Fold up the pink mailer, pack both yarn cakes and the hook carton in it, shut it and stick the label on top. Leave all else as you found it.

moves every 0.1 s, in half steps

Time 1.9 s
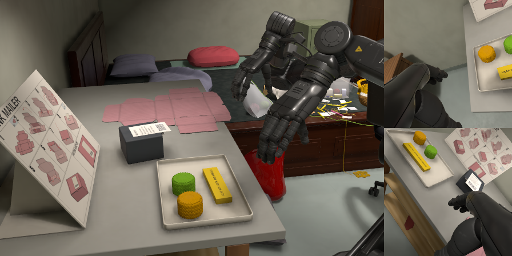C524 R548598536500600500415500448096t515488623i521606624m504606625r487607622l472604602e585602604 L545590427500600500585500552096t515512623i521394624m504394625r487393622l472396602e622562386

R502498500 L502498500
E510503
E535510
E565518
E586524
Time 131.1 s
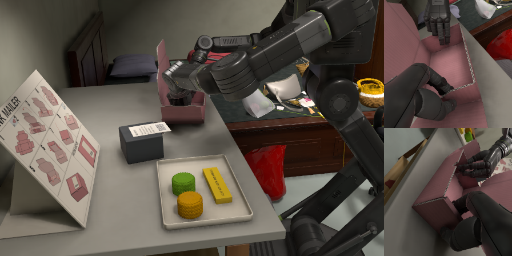C524 R494628626460592495496493400004t516539622i523558624m506558624r490544556l478542551e585582669 L494627571518598512520509402000t516461624i524449626m507447625r490457556l478458551e525566475

R500536498t502515494i499492497m500493497
R502536500t502515495i499493498m500494498
Rt501514495i499494498m500495498
R502534500t501513496
Ri499495498
Rm500496498
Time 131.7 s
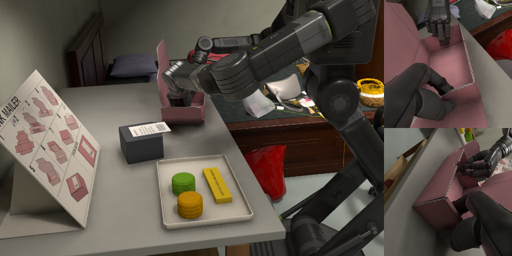C524 R494629626460591495496493400005t515537623i523557624m506557624r490544555l478542551e585583669 L494627571518598512520509402000t516461624i524449626m507447625r490457556l478458551e525566475

R502534500501500494500t501510497i499497499m500498499
R502538500t501507498i500498500m500499500
R502540500503500493500t501506499i500499500m499500500 Lt505487496i499503499
Rt500505499i500500499
Rt500504499m500501500
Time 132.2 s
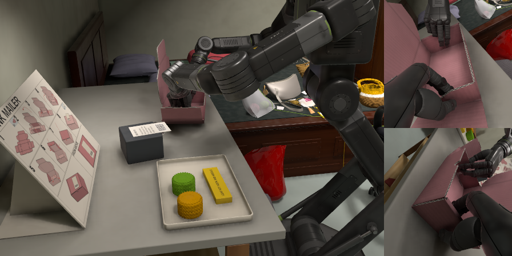C524 R494629625459591496496494400007t515536624i523557624m506558624r490543554l478542551e585583669 L494627571518598512520509402000t516461624i524449626m507447625r490457556l478458551e525566475

Ri500501500r500500502
R502534501502502493500t500504499r500500503l501500501
R504526499506504492500m500501500
R503518497510504491500t500503499r500499504
R503508495513504493500t500504499i500499500m500499500l501500501
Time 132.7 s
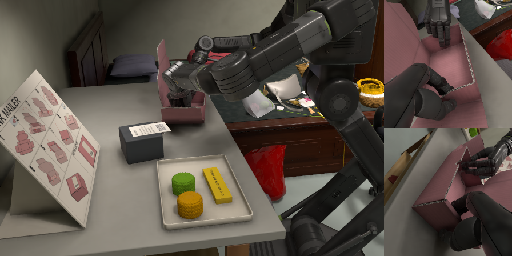C524 R494629625460592501494498400008t515536624i523558624m506559624r490543554l478542551e584582669 L494627571519597512520509402000t516461624i524449626m507446625r490457556l478458551e525566475

R501504496511504495500m500499500
Rl501499501
Rr500500503
hold
Rl500500501
Rt501506499i500498500m500499500 Lt504491497i499502499m499506498
R501504496501502498500t502511497i499496499m500496499 Lt501497499i500501500m499502499
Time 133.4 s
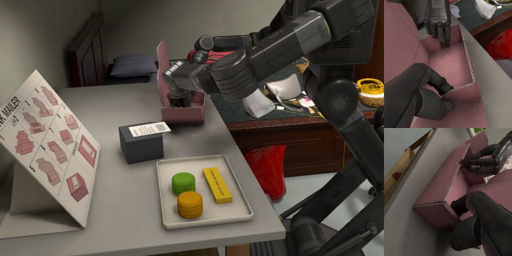C524 R494629625462592506492504400007t515536624i523558625m506558624r490542557l478541553e584582670 L494627571518598512521509403000t516461624i524449626m507446626r490457556l478458550e525566475

R501504496503502497500t502515495i499494498m500494498r499500500l500500499 Lt500501500i500499500m500499500
R499506496503502497500i499494498l500501498 Lt500501500i500499500
R499506494503502497500t502515495i499493498m499494498r500500499 Lt501502500i500497500m501498500
R501506494503502497500t502515494 Lt501502500i501493501m500497500
R501506496503502497500t502516494 L499506496t501505500i501490500m500494500r500501501l500501501
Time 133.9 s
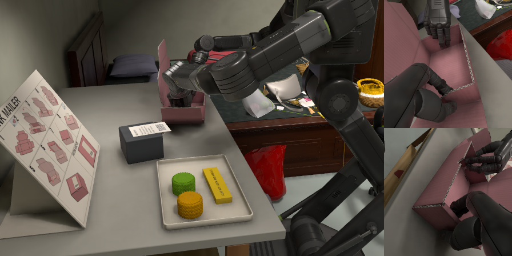C524 R494629625463592511490507401005t514537624i523556625m506557624r490543556l478542551e583581670 L494627571519597512521509403005t516465624i524447626m507443625r490457556l478458550e525566475

Rm500495498r500501500 L496482493t500511500i500483499m500490500r500500504l500501504
R499504496502500500500 L489454488t500509500i500486500m500491500r500502505l501502508
L485430489t499505500i500492499m499494500r500503506l501501506e485460487
L487426489500502502500t500499500i500500499m499499500r500502505l500500502
R501504498 L494430485500512510500t500504500i500496499m499495500r500500504l500500502
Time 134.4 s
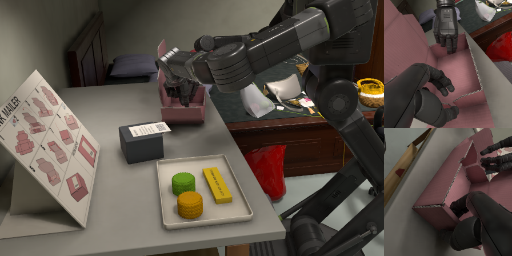C524 R494629625463592512490509401005t514537624i523556625m506556624r490543556l478542551e583582670 L492614569518598512519508402025t515474624i524434625m506433625r490460564l478460557e523560472

L502434481500522518500t500508500i500492500m500492500r500500502
L507438478502528524500r500500502
L509442475504530524500m500496500
L505454462509524520500
L501468442516518515500
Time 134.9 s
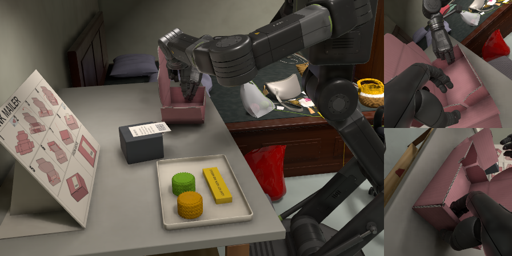C524 R494629625462592512490509401005t514537624i523556625m506556624r490543556l478542551e583582670 L492601562502599514496514401041t515482624i524425625m506425625r490460566l478461559e523554465

L499488418526508506500e551522420
L495504402535504500500e568538414
L494518397538500497500e576548422
L495530400536500497500
L496558415533500498500
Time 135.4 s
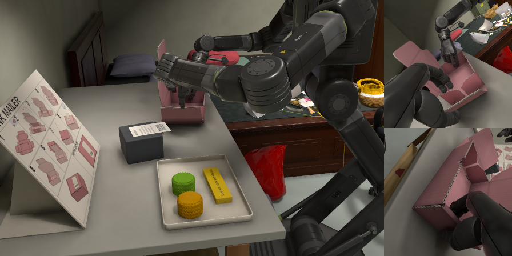C524 R494629625462592512490509401005t514537624i523556625m506556624r490543556l478542551e583581670 L491603540503591541494541409041t515482624i524425625m506425625r490460566l478461559e538563447

L497578435526500498500
L499562463516500498500
hold
hold
hold
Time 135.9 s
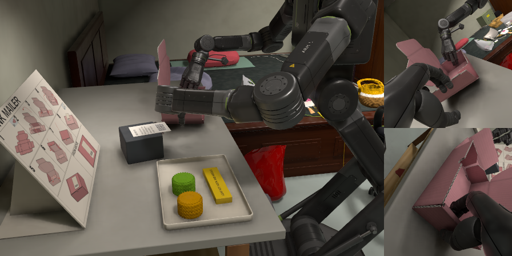C524 R494629625462592512490509401005t514537624i523556625m506556624r490543556l478542551e583581670 L490613534503586550494550414041t515482624i524425625m506425625r490460566l478461559e546572445

hold
L500500500
L500500500498498500500
L500498500488490501500
L502494500477482499500
L504492501471476499500e494452473
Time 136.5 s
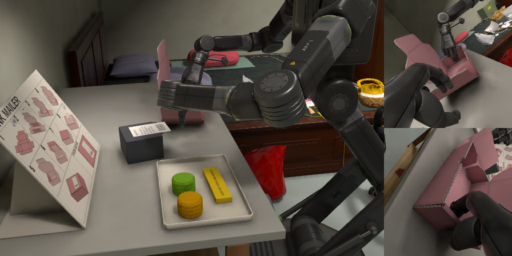C524 R494629625462592512490509401005t514537624i523556625m506556624r490543556l478542551e583582670 L490613534501590543499543410041t515482624i524425625m506425625r490460566l478461559e546569443

L504496501473478498500
L499508506486494501500
L495524514500512500500
L494536518508524500500
L495532522511524502500
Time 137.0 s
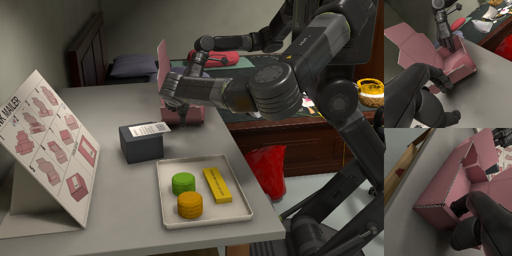C524 R494629625462592512490509401005t514537624i523556625m506556624r490543556l478542551e583582670 L490617536500594535500535406041t515482624i524425625m506425625r490460566l478461559e542567445

L499500548515516501500
L504462575518506500500e478512536
Rt504516494m500496498 L506440593520502499500e473504535
L506440595518500500500
L506462585508500500500
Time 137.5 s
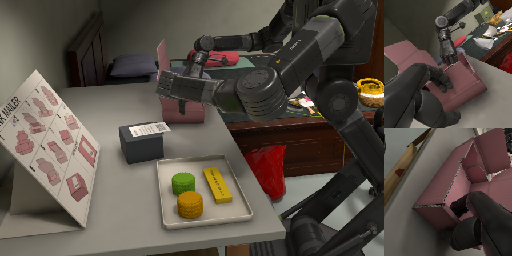C524 R494629625462592512490509401005t515537624i523556625m506557624r490543556l478542551e583582670 L491610554503588548493548412041t515482624i524425625m506425625r490460566l478461559e537571454

L504482575498498500500
L504496569492500500500
L504502567490500500500m500499500
L505516563482500502500e462478548
L505532554474500502500e459468553
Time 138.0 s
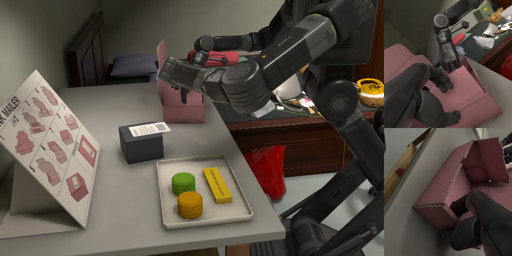C524 R494629625462592512490509401005t515537624i523556625m506557624r490543556l478542551e583582670 L492608570503590543494544410041t515482624i524426625m506425625r490460566l478461559e529569466

L503542538467500502500
L501544520464500503500i500498500
L501544506464500503500
L501540498466500502500t500499500
L501536498467498502500
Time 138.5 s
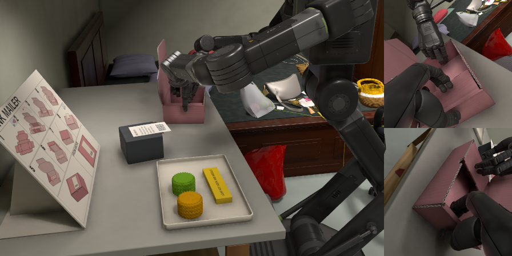C524 R494629625462592512490509401005t515537624i523556625m506557624r490543556l478542551e583581670 L492620575501599514493514401043t515482624i524425625m506424625r490460566l478461559e522561477

L500530500470498503500t500497500i500502500m500502500
L500524498478500509500t500495500i500504500m500500501
L499516496485500514500t500495500
L498512492490500517500t500498499i500499500m500501499e493480504
L499512494492498518500t500495499i499501500m500504499r500500499l501500499e493480504
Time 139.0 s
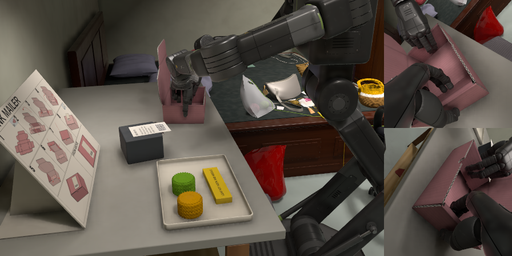C524 R494629625462592512490509401005t515537624i523557625m506557624r490543556l478542551e583581670 L492625575493600496493496400036t515477624i524426625m506425625r490460566l478461559e519556483

L499512494490498519500r500500497l501500498
L499512494490498517500t500495500i500504500m500503500l500500497
L499508496486498518500i500504500m500503500r500500497
L500506500482496521500t500497500i500504500m500503500r500499498
L500502502478494522500t500497499i500505499m500503499
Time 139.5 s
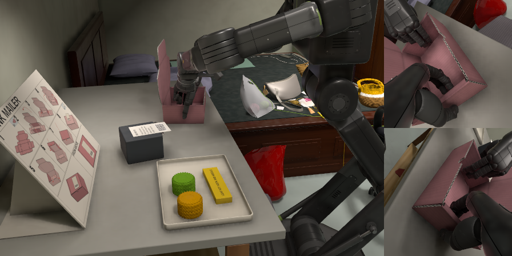C524 R494629625462592512490509401005t515537624i523557625m506557624r490543556l478542551e583581670 L491628574477596486497485401028t515472624i524429625m506429625r490460562l478461556e517552485

L500502502478494522500t500496499m500503499r500499499l501499499
L499502502478494522500t500495499i500504500m500503500r500499498l501499498
L499504502480494521500t500497499i500502500m500502500r500500497
L500502500485496514500t500498499m500501500r499499498l500500498
L500502498t500499500i499501500
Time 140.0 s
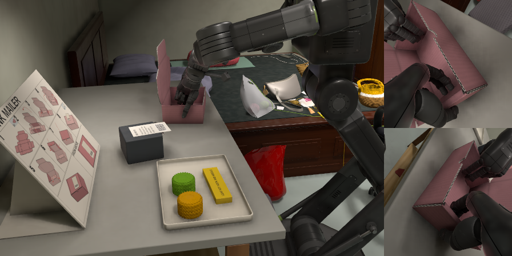C524 R494629625462592512490509401005t515537624i523557625m506557624r490543556l478542551e583581670 L490628574463588470505469405028t515473624i524430625m506431625r490459559l479460554e516550493

L499502496t501499500i499501500m500500501r500500501l500500501
Li500501500r500501502l500500502
L499502496500498500500t501499500i500501500r500501503l500501503
hold
Lm500501499r500500502
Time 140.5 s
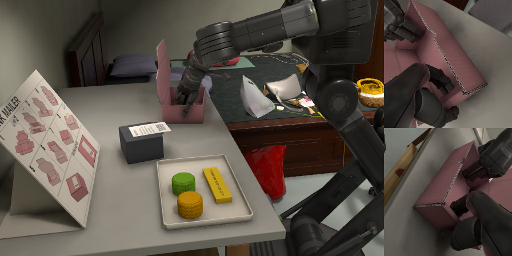C524 R494629625462592512490509401005t515537624i523557625m506557624r490543556l478542551e583581670 L490628574462587469506469405030t515474624i524429625m506430626r490459562l478460556e516550493

Lt500499500i500501500r500500502l501500501
Rt503515494i499492497m500496499 L499502496t501490498i499504499m500504498r500500501
L497502495498502500500t502481495i499509498m499508497r500500499l501500499
Lm499509497r500500498l500499498
L494500493500502500500i499510498m500510497r500500497
L494502493t501483495m500510497r500499498l500499498
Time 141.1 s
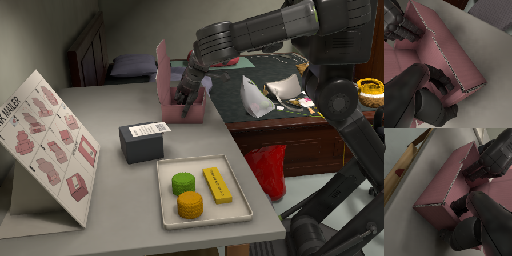C524 R494629625462592512490509401005t515537623i524556625m507557624r490543556l478542551e583581669 L490628573462587470505469405024t516470623i524431625m506431624r490459561l478460555e516550493

Lt501483495i499510498m500510497r500499498
L499502494498500499500t501482494i499511498m500510497
Lt502481494m500511497
L499500494t502480493i498511497m499511496r500500499l500500499
Lt502480493i498511497m499511496
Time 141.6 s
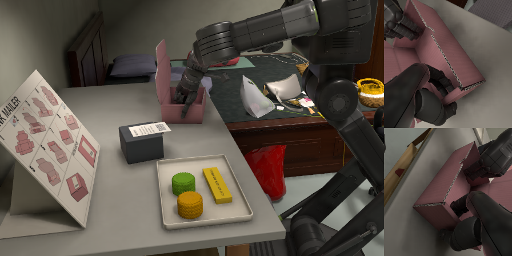C524 R494629625462592512490509401005t515537623i524556625m507557624r490543556l478542551e583581669 L489628573462587469505469405015t516466623i524435625m506435624r490458559l478459554e516550492

L501500496t502480492i499511497m499511496
Lt502480492i499510497m500510496r500499499
L501498498t502479491i499509497m500510496
Lt502480492i499508498l501500499
L502498500508504500500t502478491i499509497m500510496r500500499
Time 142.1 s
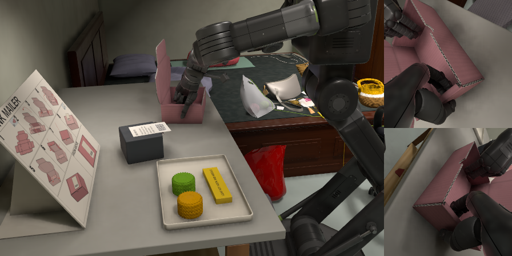C524 R494629625462592512490509401005t515537623i524556625m507556624r490543556l478542551e583581670 L489628572462587469505469405006t516461622i523440624m506440623r490458558l479459553e516550492

L501498496522510499500t502477490i499511497m500512495l500499499e505506460
L502498493534514498500t502475489i498512496m499513495
L502498491540516497500t502474488i498513495m499513494r499499499
L502498493540516497500t503473487i498514494m499514493
L501498494540516497500i498515494m499515492l500500499
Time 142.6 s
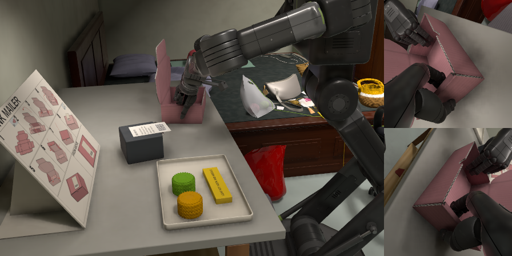C524 R494629625462592512490509401005t515537623i524556624m507556624r490543556l478542551e583582670 L489628571462592499493496400004t516460622i524441624m507441623r489457557l478458552e519553478

L501504494532514496500t503472486r500500499
L501512496520508497500
L500516498
hold
hold
